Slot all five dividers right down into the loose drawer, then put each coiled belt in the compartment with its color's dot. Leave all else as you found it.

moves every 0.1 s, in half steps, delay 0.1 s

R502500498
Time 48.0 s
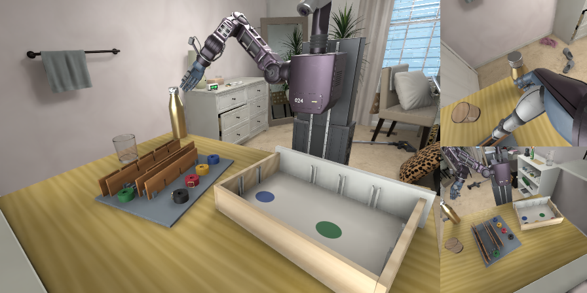C523 R459528493436563456477538589081t513490603i518589604m503590605r489590602l476588586e523472546

B500500502
B499499509
B498498518
B497497528
B497496537
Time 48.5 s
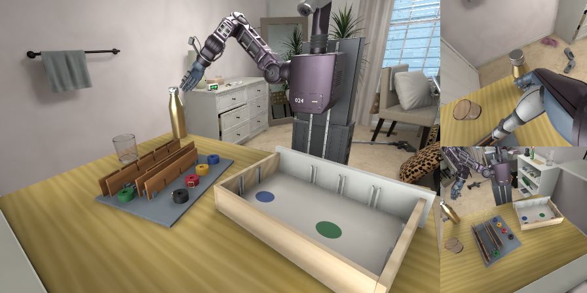C523 R460528489438563454474539588081t513490603i518589604m503590605r489590602l476588586e521472543

B496495546
B495494553
B494494560
R502498498 B494493568
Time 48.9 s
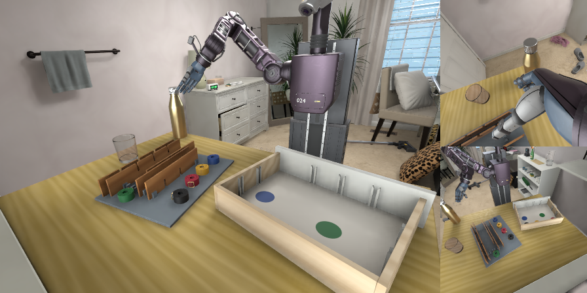C523 R461528472445563446462539584081t513490603i518589604m503590605r489590602l476588586e514472533

B494492573
B493491578
B493491581
B493491584
